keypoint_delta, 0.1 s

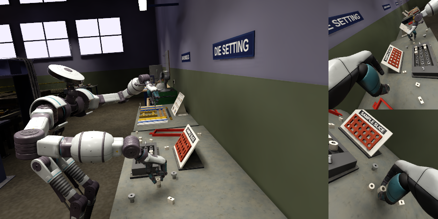R -73 579 957, 4 100 2, 92 -5 39, 7, tips 21 37 153, 24 74 155, 9 54 84. L -103 311 1704, 13 98 -16, -63 20 75, 22, tips 22 -28 154, 22 -88 155, 9 -55 93. Base. Camera 1497, -2 22 98, 100 8 0

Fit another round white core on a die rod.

R492475548506500502493501497t501513497i502487496m500500497 L500500500503499498497501504t500500500i500500500m500500500 B500500500
